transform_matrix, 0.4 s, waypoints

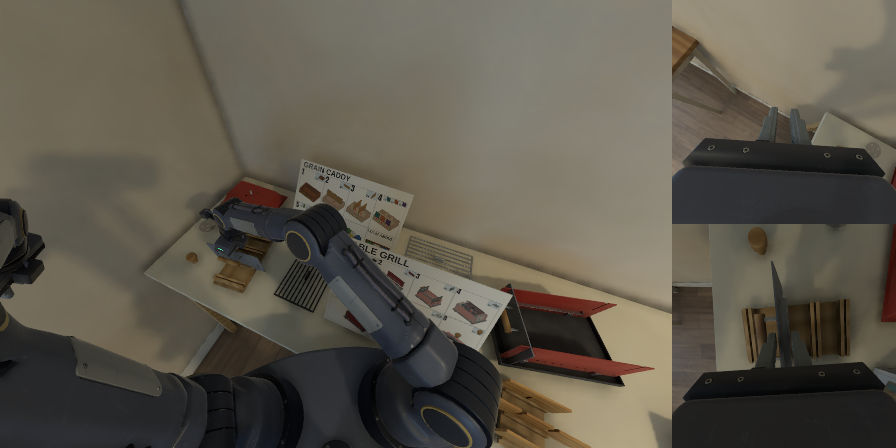R 525 291 112, 14 31 -94, 91 -41 0, 21. L 302 570 377, 5 62 -79, 100 -9 0, 17. Base. Camera 49 -6 790, 63 -7 -77, -11 -99 0
right matrix: 0.382 0.913 0.140 0.525 0.859 -0.407 0.311 0.291 0.341 0.001 -0.940 0.112; gripper: 0.021
left matrix: 0.069 0.996 0.050 0.302 0.783 -0.085 0.616 0.570 0.618 -0.003 -0.786 0.377; gripper: 0.017
base: 0.000 0.000 0.000

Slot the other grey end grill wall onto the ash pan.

right matrix: 0.374 0.917 0.138 0.526 0.862 -0.399 0.314 0.291 0.343 0.002 -0.939 0.115; gripper: 0.000
left matrix: 0.069 0.996 0.050 0.302 0.783 -0.085 0.617 0.570 0.619 -0.003 -0.786 0.377
